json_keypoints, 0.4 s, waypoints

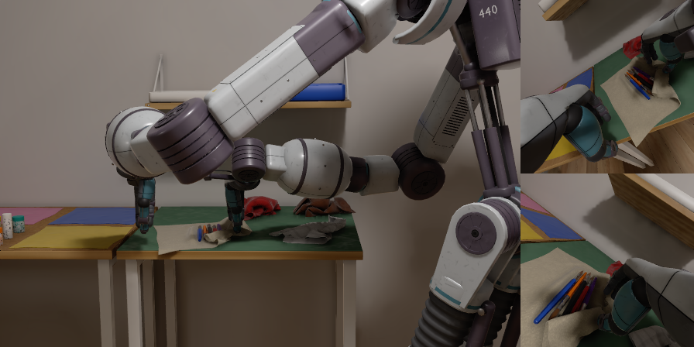R 624 55 802, 21 -19 -96, 74 -61 28, 44, tips 21 26 153, 30 90 155, 6 90 154. L 679 308 828, 0 -1 -100, -76 65 -1, 45, tips 22 -26 153, 30 -90 155, 6 -91 155. Base. Camera -784 1398 1202, 69 -71 -14, -72 -70 -1
{"right": {"points": [598.4, 77.8, 916.8, 600.4, 74.9, 792.7, 647.4, 35.8, 810.7], "thumb": [20.8, 26.2, 153.0], "index": [29.6, 90.5, 154.8], "middle": [5.8, 90.4, 154.5]}, "left": {"points": [678.7, 308.5, 948.4, 654.8, 328.9, 828.2, 703.6, 286.8, 828.7], "thumb": [21.6, -25.5, 153.3], "index": [29.8, -90.3, 154.7], "middle": [5.5, -90.6, 154.7]}, "base": [0.0, 0.0, 0.000]}

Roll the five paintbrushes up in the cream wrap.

{"right": {"points": [599.2, 77.0, 911.8, 601.1, 74.2, 787.7, 648.2, 35.0, 805.7], "thumb": [21.0, 26.1, 153.0]}, "left": {"points": [678.7, 308.6, 948.5, 654.8, 329.0, 828.3, 703.6, 286.9, 828.7], "thumb": [21.5, -25.8, 153.3], "index": [29.8, -90.6, 154.7], "middle": [5.6, -90.7, 154.7]}, "base": [0.1, -0.2, 0.000]}
